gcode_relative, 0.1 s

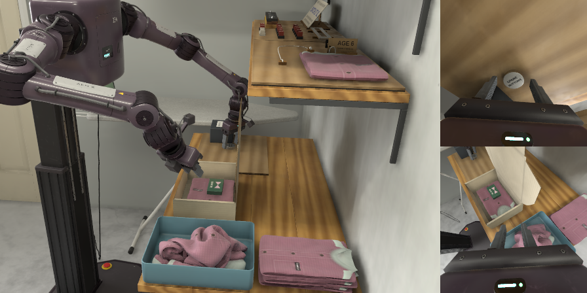R 487 -255 257, 23 60 -77, 93 -36 0, 32. L 458 476 31, -15 9 -98, -53 -85 0, 72. Base. Camera 776 -1262 798, -19 89 -41, 98 22 2

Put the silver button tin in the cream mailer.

T2 G91 G1 X0.4 Y0.0 Z-0.6
